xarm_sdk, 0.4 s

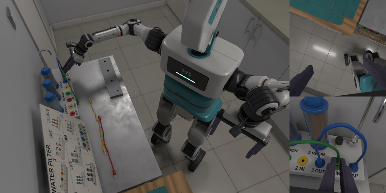R 348 -709 927, 60 -36 -71, -52 -86 0, 11. L 325 297 1228, 0 0 -100, 0 -100 0, 128. Base. Camera 770 267 1962, -46 -36 -81, -63 78 0
right.set_servo_cartesian([348.5, -708.9, 927.4, 180.0, -44.8, -31.1])
right.set_gripper_position(75)
left.set_servo_cartesian([325.2, 297.0, 1228.2, 180.0, 0.0, 0.0])
left.set_gripper_position(850)
base.move(0.0, 0.0, 0.0)

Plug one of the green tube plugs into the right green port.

right.set_servo_cartesian([348.5, -709.2, 917.9, 181.0, -44.9, -31.3])
right.set_gripper_position(0)
left.set_servo_cartesian([325.3, 296.6, 1228.3, 180.0, 0.0, 0.0])
